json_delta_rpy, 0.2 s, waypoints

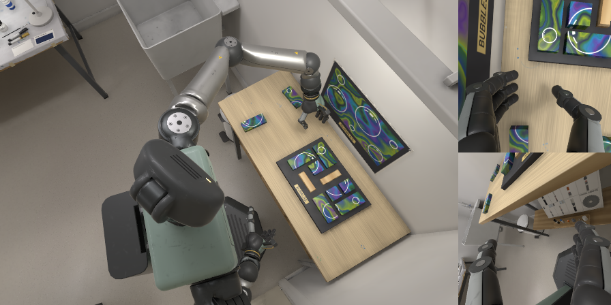R 240 -17 -2, 44 72 -53, 33 -68 -65, 126, tips 0 -75 145, 23 74 147, 0 74 147, -23 74 147. L 584 316 88, 10 -34 -93, -97 -24 -2, 57, tips 0 39 145, 23 -35 146, 0 -36 146, -23 -35 146. Base. Camera 184 -127 1221, 1 34 -94, 96 -27 -9

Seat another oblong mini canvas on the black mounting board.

{"right": {"position": {"x": 0.1, "y": -0.1, "z": 0.0}}, "left": {"position": {"x": -3.8, "y": 53.3, "z": -7.4}, "rotation": {"roll": 5.4, "pitch": 1.6, "yaw": 1.0}, "grip": 0.48, "thumb": {"thumb_x": 0.0, "thumb_y": 1.8, "thumb_z": 0.3}, "index": {"index_x": 0.0, "index_y": -3.5, "index_z": 0.3}, "middle": {"middle_x": 0.0, "middle_y": -1.9, "middle_z": 0.4}, "ring": {"ring_x": 0.0, "ring_y": -3.5, "ring_z": 0.3}}, "base": {"forward": 0.1, "left": 0.0, "turn_left": 0.0}}
